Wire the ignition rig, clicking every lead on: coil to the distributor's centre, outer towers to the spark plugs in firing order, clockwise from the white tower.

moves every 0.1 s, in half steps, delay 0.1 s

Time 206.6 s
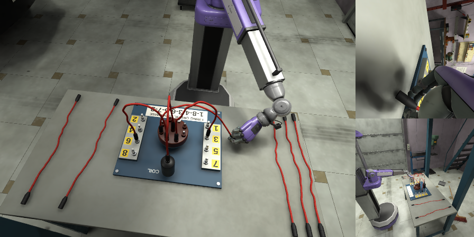C555 R569701369439573531455501410018t515530622i524562623m507563623r492532579l482532570e602653402

Rt500504500i500496499m500495500
Rt500504500m500495500
Rt500499500i500504501m500495500
Rt500501500i500504501m500499500
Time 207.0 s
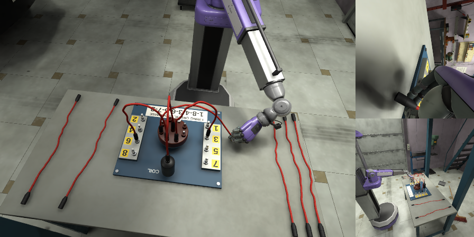C555 R569701369439573531455501410013t515532622i524561622m507558624r492532579l482532570e602653402

Rt501512495i499498499m499495497r500499497l500500499
Rt503524490i498490497m499491494r500499496l501499497
Rt502521491l501499496
Rt502518493i499492498r500499496l502499496
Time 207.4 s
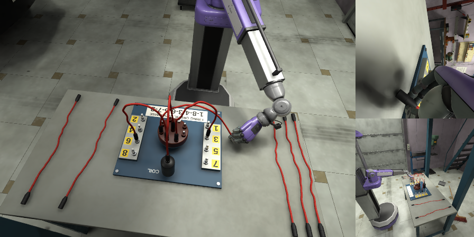C555 R569701369439573531455501410009t516536621i523561622m507558622r492531576l483531567e602653402

Rr500499496l502499496
Rr500499496l501500496
Rm499490496r500499496l501499496
Rr500499496l501500497
Rr500499496l500500497
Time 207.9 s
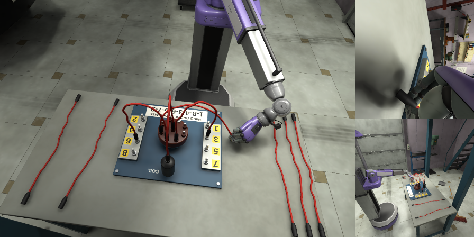C555 R569701369439573531455501410009t516536621i523562622m507558622r492529571l484530562e602653402

hold
R498486501i499491498r500499496l500500498
R496466501
R493442502t502518493r500500496l500501498
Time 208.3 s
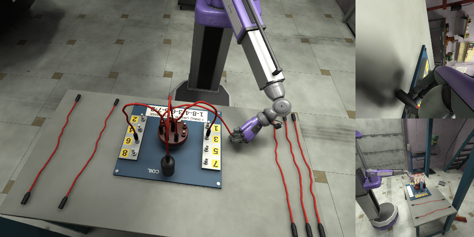C555 R569700369439573531456502410009t516536621i523562623m507558623r492529568l483530559e602652402

R488420499501500502500
R483404494501498504500
R483394487500498508500t502519492i498490497m499489495r500500497
R483390484502500509500t502520492m499488495
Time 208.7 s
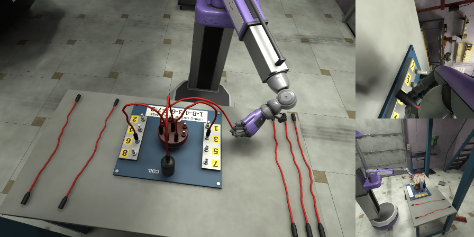C555 R567684368438572531456501410009t516536621i524562623m507558623r492529565l483531557e601639402

R482388481502500509500t502523490i498488497m499487494
R480388481500498510500t503525488i498487496m499486493
R480386481500498510500t503526487i498486496m499485493
R482388481501498511500t503527487
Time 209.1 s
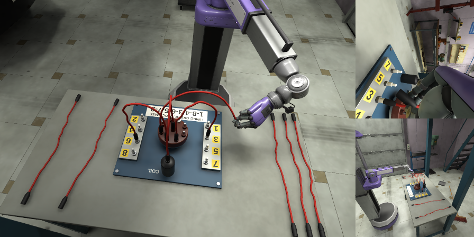C555 R563658363433568531457499410008t516536621i523561623m507557623r492528564l483531556e599617398

R481388479501498511500
R481388479501498511500
R479388478501498513500
R478390474502500515500
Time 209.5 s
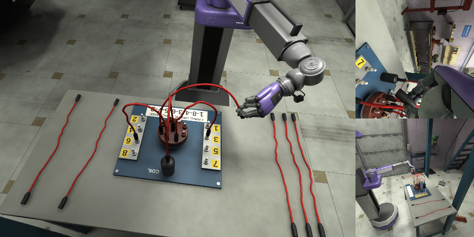C555 R560637359429563531458497409008t517536621i523561622m510557623r492528564l483531556e598603394

R473394469504500516500
R465430460505498520500
R454490452510496525500
R454550453512496526500
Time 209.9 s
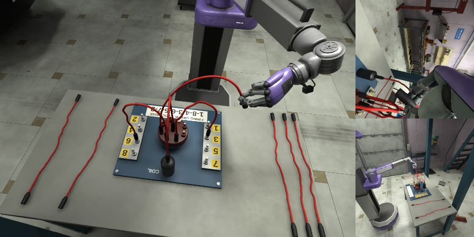C555 R554616352422554532459495409008t517536621i523561622m510557623r492528564l483531556e597590387

R461590466511498521500
R471608483508498516500
R477614492507496512500t501525489m496486493
R481614503507496512500t501522491i499489497m496487494
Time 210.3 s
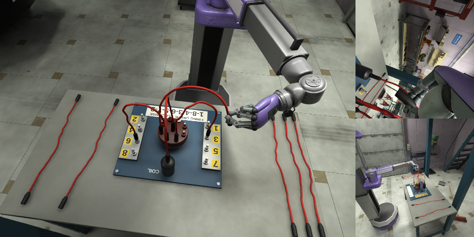C555 R546635344413537534462496408008t517536621i523561622m510557623r492528564l483531556e593616377

R481614512507498512500t501524489i498488496
R483610518506498510500t501522491i498489497
R487606526506496508500t501525489i498488496m497486493
R490592531506498508500t502527488i498486496m497485493
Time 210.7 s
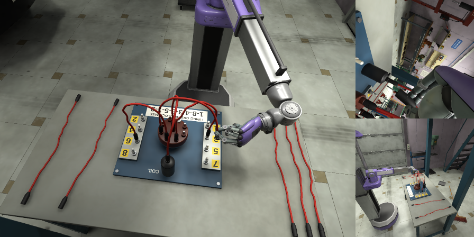C555 R542656345410528534463498407008t517536622i523561622m508557623r492528564l483531556e592635379

R491580529505498505500t502525488i498487496
R490564522503498503500t502527487i498486496
R489550518t502525488i499487496
R491532512502500500500t502527487i499486496
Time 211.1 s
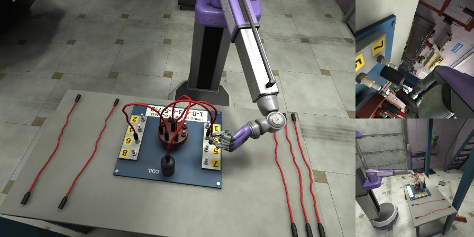C555 R540675351408522534465500406008t516536622i523561623m506557623r492528564l483531556e590655384

Rt501520491i499489497m500488494
hold
R498498501
hold
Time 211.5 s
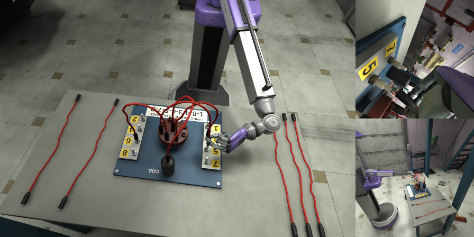C555 R540678352408521534465500406008t516535622i524561623m507557623r492528564l483531556e590656385

R497500503
R497504505
R494508507
R497508505
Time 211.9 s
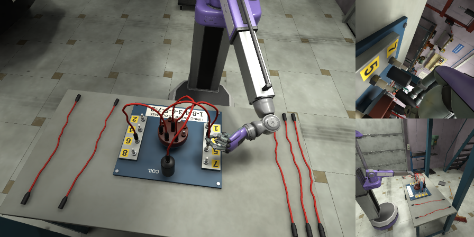C555 R539680352408521534465500406008t516535622i524561623m507557623r492528564l483531556e589657385

R497508503
R500508502
R498508501
hold
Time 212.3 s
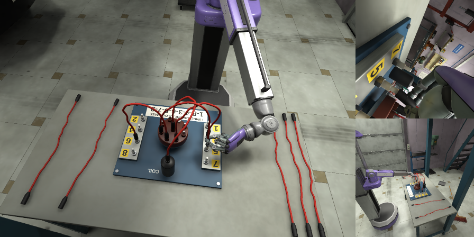C555 R539682352408521534465500406008t516535622i524561623m507557623r492528564l483531556e589659385

hold
R500498502
hold
R500502500501500502500t503531484i497484495m498483491r499501499l501500502
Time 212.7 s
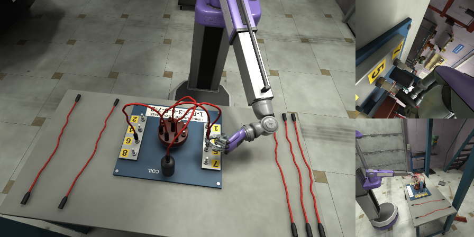C555 R539682352408521534465500406008t516535622i524561623m507557623r492528564l483531556e589659385

R502508499508500508500t506542473i496477491m497477486
R503516497510498509500t507544470i496475490m497475484l501500501
R503522497t508548464i495472488m497472482
R502528499t510551458i494469486m496469479r500500498
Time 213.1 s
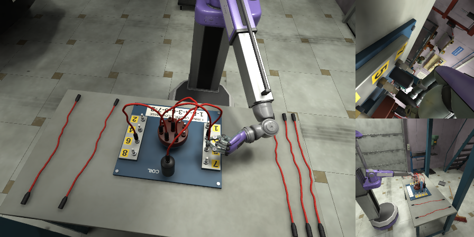C555 R540684352407515534466503406007t515536622i524560622m506556623r492529564l483531557e590663384

R500524500t511553454i494467484m497468477
R501528502500496498500m497467477
R503530505500486498500
R503526503t513553454
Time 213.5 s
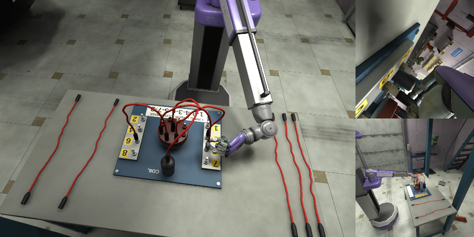C555 R540686351406514532468502405007t513536621i523559622m506556623r492529564l483531557e590665384

R502526500501504496500
R501528496501518496500t514553454i495466483m497466476
R498528493501524496500
hold
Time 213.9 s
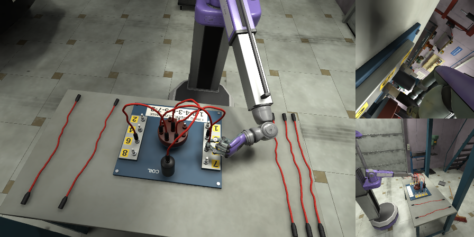C555 R540687351409514538462501408007t511535622i522559622m506556623r492529564l483531557e591667380

R500526502503496495500
R502524507503486495500t516556452i495468483m497466476
hold
hold
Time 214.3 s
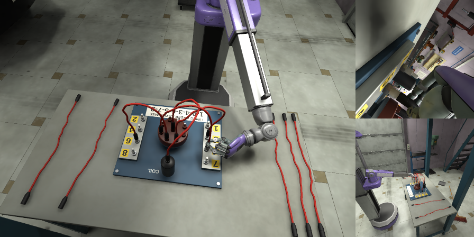C555 R540687351407514534466502406007t511535622i522558622m506556624r492529564l483531557e591667383

hold
R499516504t514552459i496471486m498470479r499500500l500500502
R499508504t509535480i498486494m499485490r500500504l500501504
R499500504t504503498i501503500m501505498r499502510l500500507
R501490502t503491500i501510501m500512499r500501508l500500508
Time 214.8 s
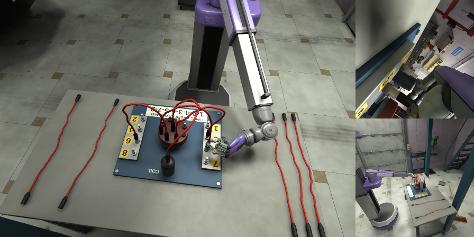C555 R540686351407514534465502406007t512535622i522559622m507556624r492529566l483531558e591666383

R513478497t502490501i501510501m498512500
R531466491500498500500t502489501i501508501m498509501r500501503
R551464492499492498500t500496500i500502500m499503500r500501503l500501502
R564470499496482493500l500501502
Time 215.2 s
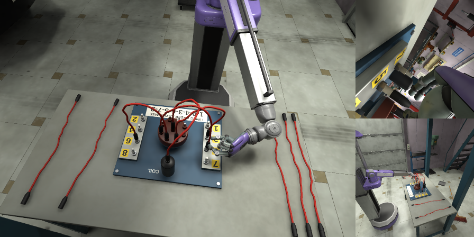C555 R545682350407515533467503406029t515525622i524570623m506570623r492530575l482531565e596660383

R563494522493466488500t500502500m500499500r500501503l500501505
R555522543492452484500i500499500
R550534556491444479500
R547536559492442475500
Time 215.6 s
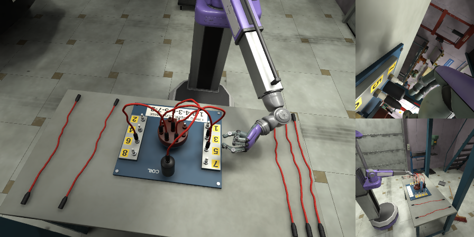C555 R558683354403525506494500400027t515527622i524569623m506569623r492532578l482532570e600657405

R547536559492442473500
R547536559492440473500
R550532558495438472500
R550528556499438471500
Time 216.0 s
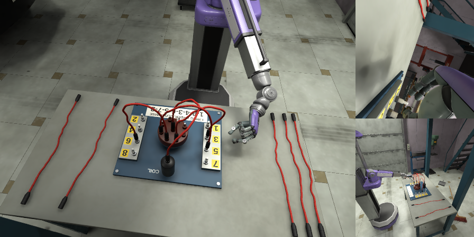C555 R567690363413539470530494405027t515527622i524568623m506569623r492532579l482532570e594658427

R551524552503440470500
R550520547509444471500
R547520545518452476500
R541520543524458479500
